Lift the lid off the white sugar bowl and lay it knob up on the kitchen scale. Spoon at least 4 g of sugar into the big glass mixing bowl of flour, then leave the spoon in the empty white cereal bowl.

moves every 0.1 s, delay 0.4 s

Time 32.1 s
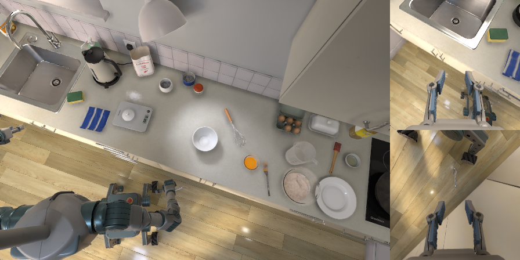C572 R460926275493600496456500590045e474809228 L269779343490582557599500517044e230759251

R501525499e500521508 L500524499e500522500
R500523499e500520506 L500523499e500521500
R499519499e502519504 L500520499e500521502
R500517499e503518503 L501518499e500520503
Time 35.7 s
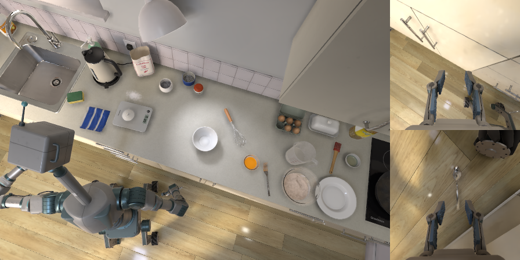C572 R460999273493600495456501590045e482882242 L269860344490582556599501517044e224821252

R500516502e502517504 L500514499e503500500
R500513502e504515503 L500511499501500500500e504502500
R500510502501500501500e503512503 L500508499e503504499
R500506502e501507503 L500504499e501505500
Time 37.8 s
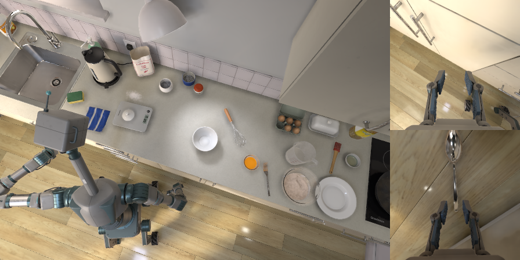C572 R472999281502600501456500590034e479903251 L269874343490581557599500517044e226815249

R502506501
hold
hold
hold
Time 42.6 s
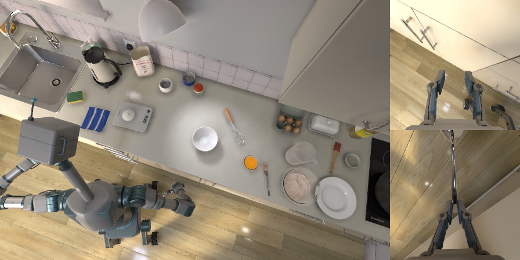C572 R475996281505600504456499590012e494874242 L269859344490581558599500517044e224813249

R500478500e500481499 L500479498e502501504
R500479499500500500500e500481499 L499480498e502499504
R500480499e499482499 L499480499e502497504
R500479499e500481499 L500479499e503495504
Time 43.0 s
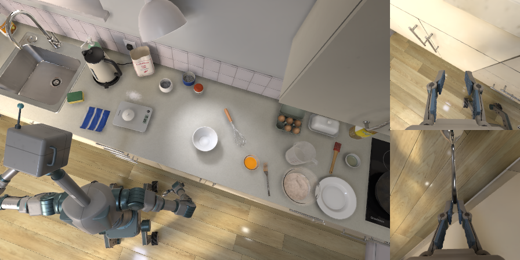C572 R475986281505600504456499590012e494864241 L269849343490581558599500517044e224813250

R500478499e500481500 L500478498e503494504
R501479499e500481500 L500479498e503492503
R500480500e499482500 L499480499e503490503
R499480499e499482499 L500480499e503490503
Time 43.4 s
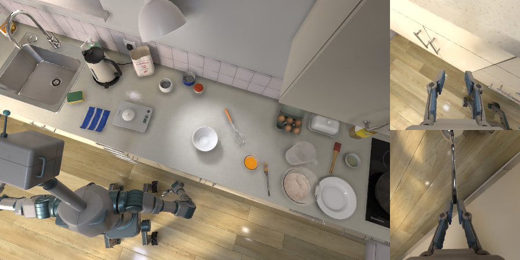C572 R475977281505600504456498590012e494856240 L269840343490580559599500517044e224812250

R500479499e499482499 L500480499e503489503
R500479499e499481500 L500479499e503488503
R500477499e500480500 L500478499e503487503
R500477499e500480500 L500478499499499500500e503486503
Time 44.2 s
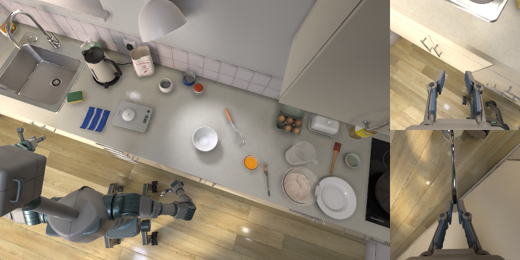C572 R475960281505600504456498590012e494839239 L269823343490580559599500517044e226801251

R500477499499500500500e500480500 L500479499e502484501
R500478499e499481500 L500479499e502484501
R500480499e499481500 L500480499e502483501
R500480498e499481500 L500479499e502483501
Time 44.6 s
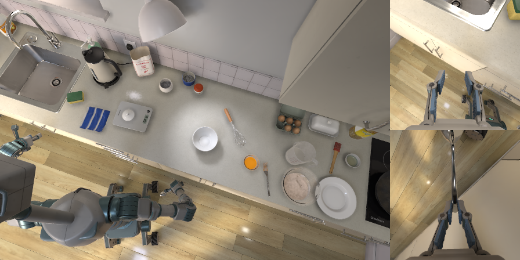C572 R475950280505600504456498590012e494830239 L269813343490581558599500517044e227794251

R500478499e500480500 L500478499e502483501
R500478499e500480500 L500478499e502483501
R500479499e500481501 L500480499499500500500e502483501
R500479499e499481501 L499480499e502483501
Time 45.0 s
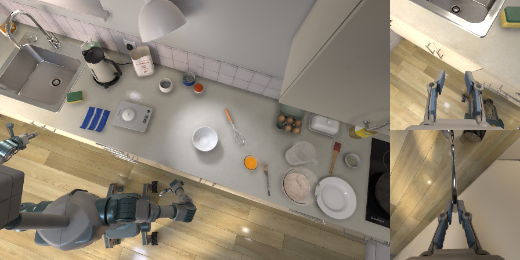C572 R475942280505600503456499590012e494821238 L269805343490581558599500517044e228786251

R500479499e499480501 L500479499e502483500
R499478498e500479501 L500478499e502481500
R500478499e499480501 L500479499e501481500
R500478499e499480500 L500479499e501481500
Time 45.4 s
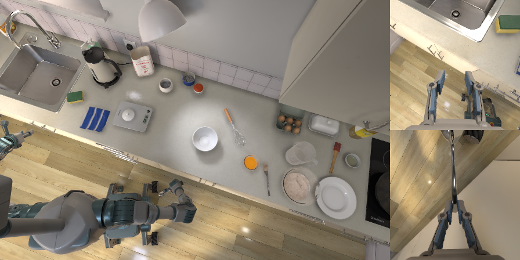C572 R475933279505600503456499590012e494812238 L269796343490581558599500517044e229778251

R500477499e500479501 L500478499e501481501
R500478499e500480501 L500478499e501482501
R500481499499500500500e498482502 L500481499e501483500
R500485498e496484502 L500485499e501483499
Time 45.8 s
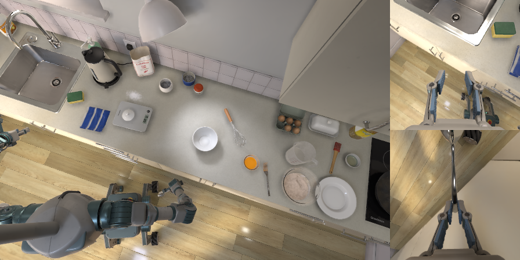C572 R475924279505600503456499590012e494803238 L269788343490581557599500517044e229770251

R500488499e497487502 L500488499e501486499
R500491499e499491502 L500491499e501492500
R500494499 L500494499
hold
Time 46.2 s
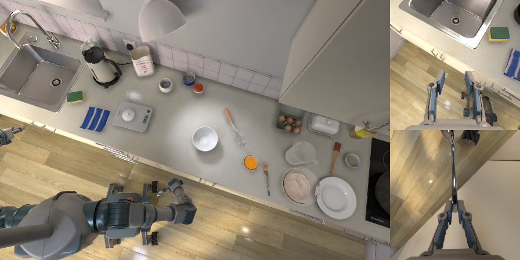C572 R475915279505600503456500590012e494795238 L269779343490581557599500517044e230761251

hold
hold
hold
R494490497501502503500
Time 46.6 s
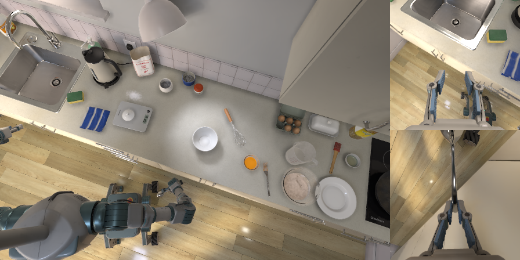C572 R475912279505600502456500590012e493791239 L269776343490581557599500517044e230757251

R487482494502505505500
R481477492502506507500
R477475492501507509500
R472471493500510511500
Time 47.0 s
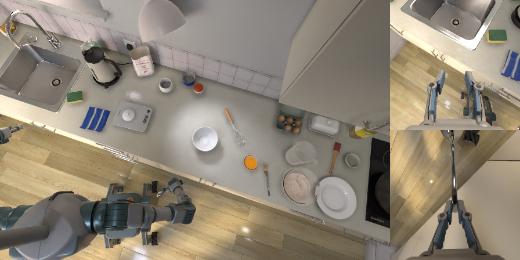C572 R475912279505600502457500590012e493791239 L269776343490581557599500517044e230757251

R469467493500512512500
R467465494499512513500
R465464497498512513500
R464464499497512513500
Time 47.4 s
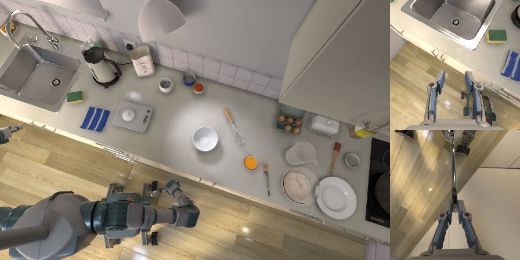C572 R466902276494600505467494594012e498784235 L269776343490581557599500517044e230757251

R464464500495512514500
R464463503494512514500
R463462504494511514500
R463461505493509515500
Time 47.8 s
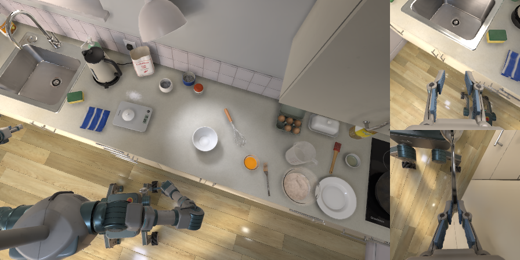C572 R452887274477597505486491599012e503776233 L269776343490581557599500517044e230757251

R464460506492508515500
R464460508492507515500
R465460508492507515500
R466461509492506515500
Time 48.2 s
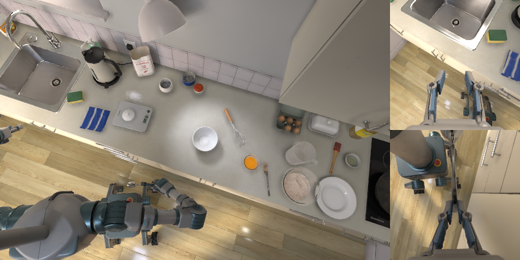C572 R436871275459591503505499600012e506770235 L269776343490581557599500517044e230757251

R467462509491506516500 L501498499500500499500
R469464510491506516500 L504497499500500497500
R470464511491506516500 L508495499501500495500
R471466511491505515500 L511495500501501493500
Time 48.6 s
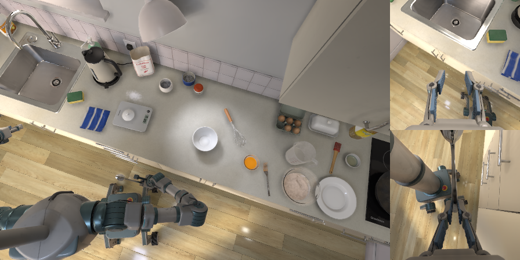C572 R421854279441580497514514598012e507768238 L269776344490581557599500517044e230757251

R473467512491506515500 L513495500501501492500
R475467513491506516500 L515494500502501491500
R477468514491506515500 L517493501503501490500
R478469516491506515500 L519493501502501488500
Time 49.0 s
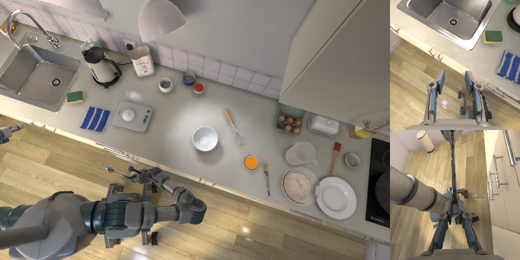C572 R407839284424564493518531593012e505771241 L271775344494581558598495517044e230757251

R479470516490506515500 L520492501502501487500
R480470516490506515500 L521492501503501487500
R481471517490506514500 L521491501503502487500
R482472518490506513500 L521491500502502486500
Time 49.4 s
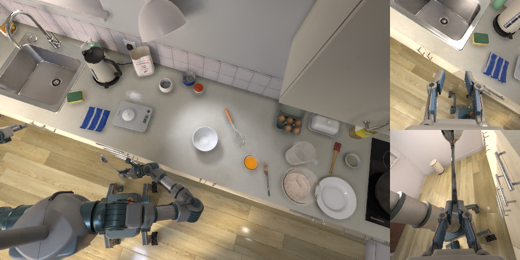C572 R396825290411545493517548586012e502777242 L278773344507580560597480515044e231759251

R483472518489506513500 L521491501503501486497
R482472519489506514500 L522492501503501486500
R482473520488506514500 L522492501503501486500
R482473521488505513500 L522491501503502487500
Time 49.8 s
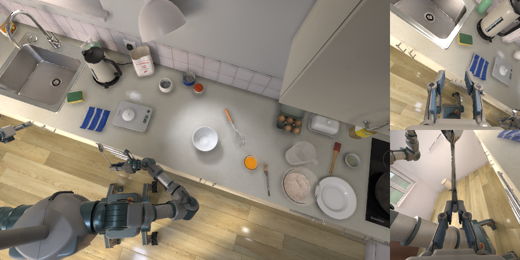C572 R388813298403524496512564576012e497786244 L287770345523575562591461512044e232761252

R480473521487504512500 L522491501502502487500
R478473521487503512500 L522491501502501487500
R477472522486503511500 L521491501503501486500
R475471523486503511500 L522491500503502486500
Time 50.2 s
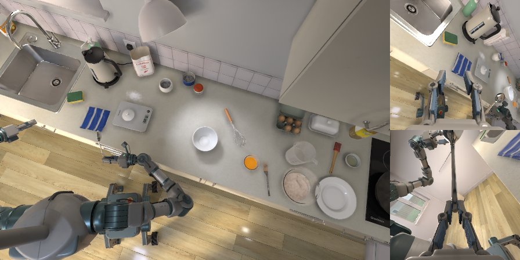C572 R380801307400504501504578562012e489794247 L296766346539566565581442510041e233766252

R473471522486502510500 L522491500503501486500
R470471523486501510500 L521491501503501487500
R469470524485501510500 L520492501503501487500
R469470524485501510500 L519493501502501488500
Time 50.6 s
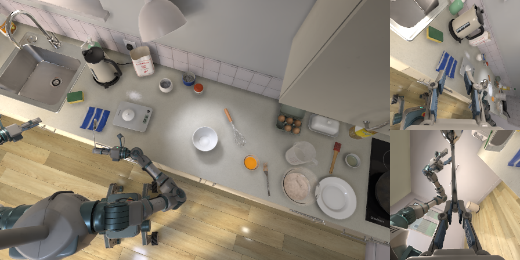C572 R370790317401488506492589544012e480801255 L305763347553554565568427506041e236771254

R469470524486500509500 L518493500502501489500
R473473521488500508500 L516493500502501491500
R477477518490501507500 L514493500502501492500
R482480515492501506500 L513494499502501492500
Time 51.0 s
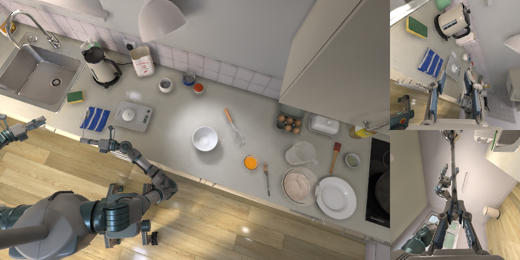C572 R356777328404475512478595523012e468804267 L314760348563540566552415502041e240778255

R487484511494500504500 L511495499501501494500
R494491506496500502500 L507496499501500497500
R500497501499501501500 L503497499501500499500
R502499499
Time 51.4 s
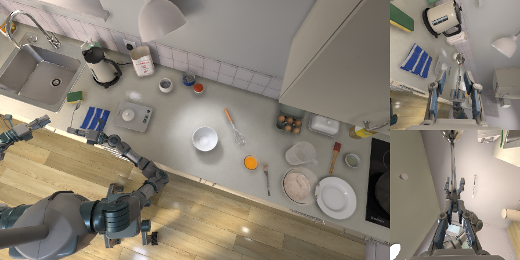C572 R344767337407466516467594506012e456805279 L320757348569529566540408500041e245784257

hold
hold
hold
R502498499 L502499499
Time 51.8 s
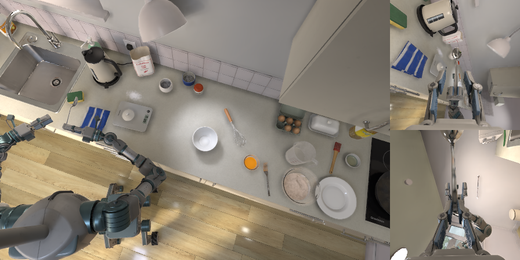C572 R341764340408464519464593502012e452804283 L322757348570526566535407498041e247787257

R503498498 L503499499
hold
hold
hold
hold
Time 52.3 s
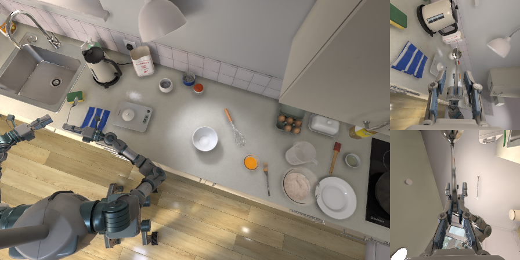C572 R341764340408464519464593502012e452804283 L323757348570526566536407498041e247787257

B501495498
R501498499 B502487494
L504498499 B504478489
B505469484
B506460480
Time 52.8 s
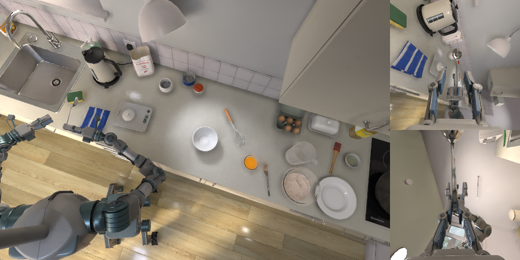C572 R342764340408464519464593502012e452804282 L323757348570526566535407498041e247787257

B507452476
B509446473
B509442470
B509438468
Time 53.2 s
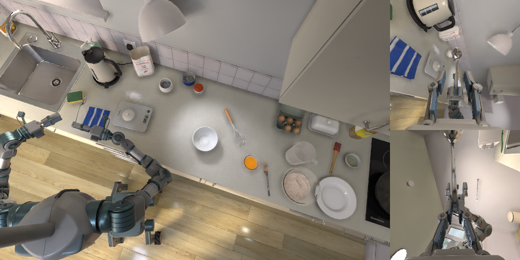C572 R355764343409465522465593504012e463804281 L337757352573525563535406497041e257787264

B510435466
B510433465
B510433465
B510434466
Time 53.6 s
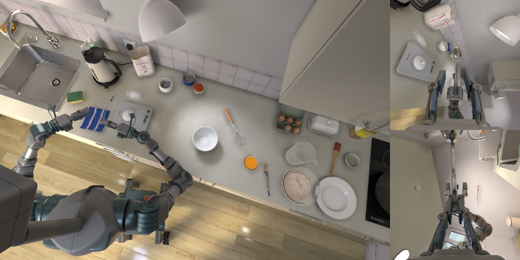C572 R391764349412464530464593507012e490804278 L374757359578526557535407494041e284787278

B510435467
B509439469
B508445472
B507451475
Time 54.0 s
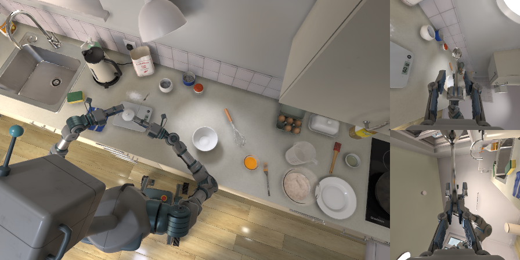C572 R433764351415464539465593510012e523804271 L416757364584526548534407490041e317787291

B507458478
B506466482
B504475487
B502484492
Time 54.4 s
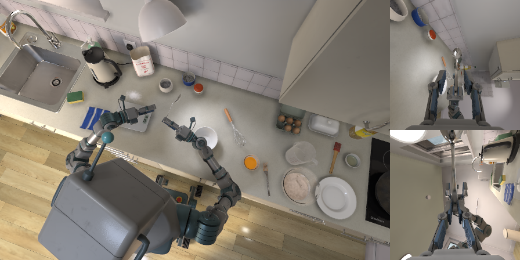C572 R470764350419464546466593513012e553804262 L455757363588526541534407487041e350787300

hold
hold
hold
hold
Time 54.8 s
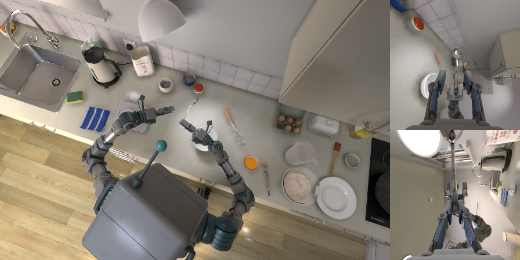C572 R490764348421464550467593515012e570804255 L476757362589526536533407485041e369787304

hold
hold
hold
hold
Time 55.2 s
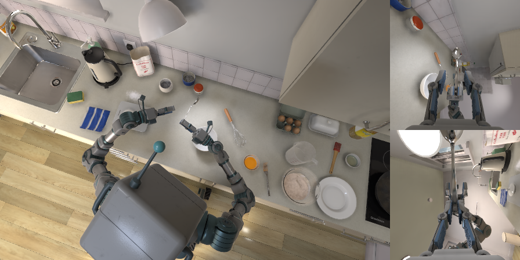C572 R489764348421464551468593515012e571804254 L474757362590526536532407486041e370787304

L502498498
hold
L501499499500500500497
L506500498500501500500
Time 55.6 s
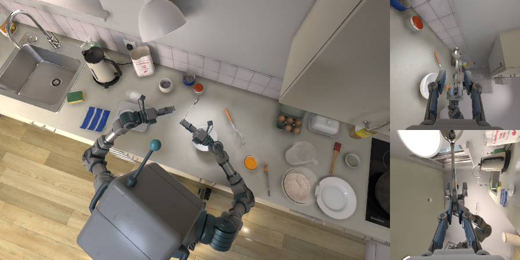C572 R489764348422464551467593515012e572804254 L475757362590526536532407485041e371787305

L514502497500502500495
L522504496499502500500
L526505496499502500500
L525505495499502500500
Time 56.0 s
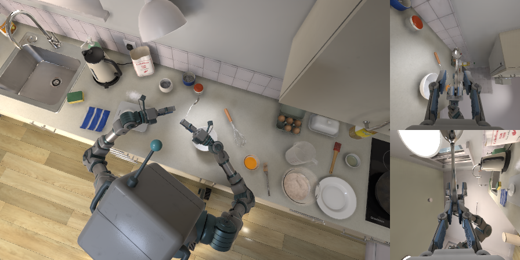C572 R489764348422464551467593515012e572804254 L476757362590526536532407485038e372787305

L522505494500502500500
L517504493
L513503493500501500500
L509502494
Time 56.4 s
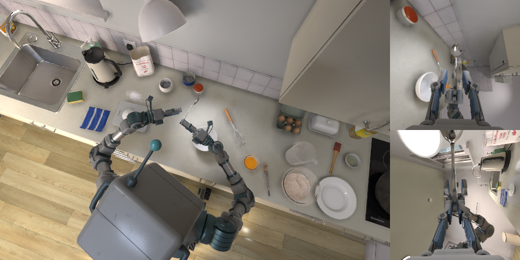C572 R489764348422464551467593515012e572804254 L485759361591526532532406485033e378789308

L507502495
L505500496
hold
hold
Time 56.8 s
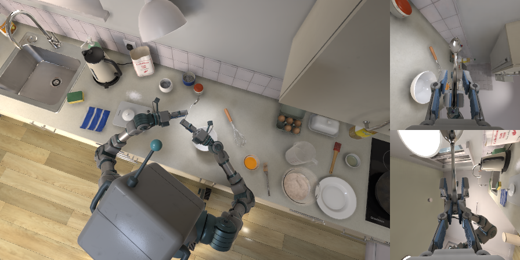C572 R489764348422464551467593515012e572804254 L492761359592526531531406485033e384792310

L500498499500500500467
hold
hold
hold
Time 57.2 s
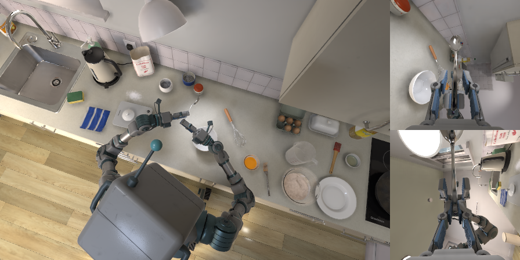C572 R489764348421464551467593515012e572804254 L493762358592526531531406485033e386793310

hold
hold
hold
hold
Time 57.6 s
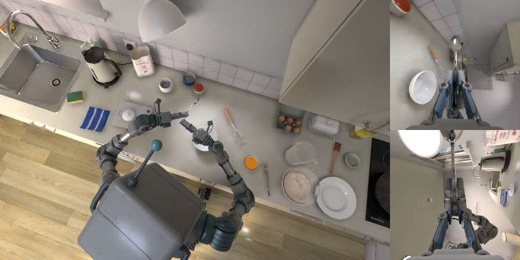C572 R489764348421464551467593515012e572804254 L493762358592526531531406485009e386793310

R501499498500500500533
hold
hold
R500498499
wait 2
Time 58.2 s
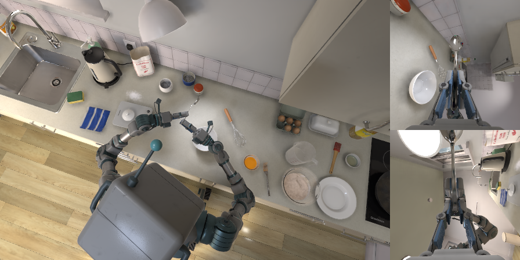C572 R490764348421464551468593515023e572804254 L493762358592526531531406485009e386793310

R504499497
R509500493
R516501490501501499500
R524501489502502498500
